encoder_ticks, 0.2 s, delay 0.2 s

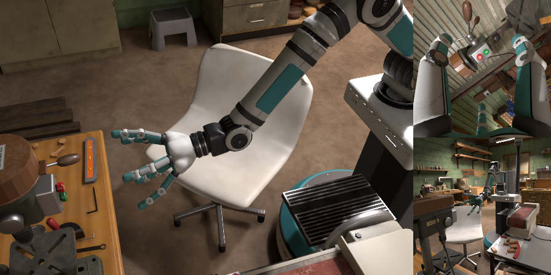R joints -9 40 98 15 -39 -100, 857 91 950, 98 0 -18, 0 100 0, 158, tips 0 -90 146, 86 -28 147, 53 73 147, -53 73 147, -86 -28 147. Torso joints 557. Camera 857 696 1616, -20 -68 -70, -96 28 0
1941,2502,3164,2222,1607,907,158,0,-90,146,86,-28,147,53,73,147,-53,73,147,-86,-28,147,557

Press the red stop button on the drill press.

done
